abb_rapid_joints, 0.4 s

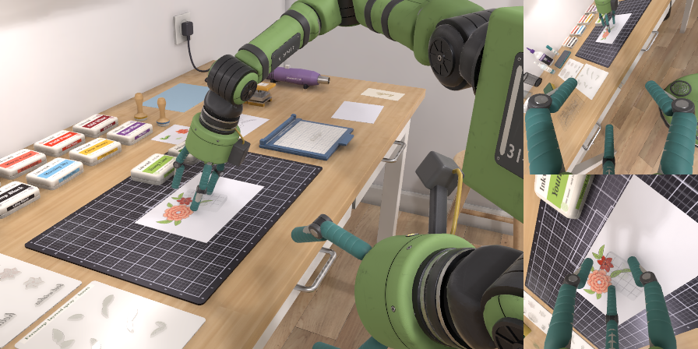R joints -7 97 -13 116 -113 61 104, 408 -475 25, 27 -21 -94, -91 -38 -17, 59. L joints 32 38 -19 131 -91 78 -23, 392 41 189, 13 -85 -51, -99 -12 -6, 102. Torso joints 619. Camera 590 402 500, -30 -84 -44, -94 33 1
T_ROB_R: MoveAbsJ [-7.4,97.3,-13.3,115.9,-113.4,60.9,103.7], vmax, fine, tool0;
T_ROB_R: g_MoveTo 58.9;
T_ROB_L: MoveAbsJ [31.8,38.4,-19.0,131.1,-90.7,77.8,-23.0], vmax, fine, tool0;
T_ROB_L: g_MoveTo 102.0;
Set_torso [618.6];

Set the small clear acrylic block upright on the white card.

T_ROB_R: MoveAbsJ [-7.4,97.4,-13.4,116.0,-113.4,60.8,103.8], vmax, fine, tool0;
T_ROB_R: g_MoveTo 98.4;
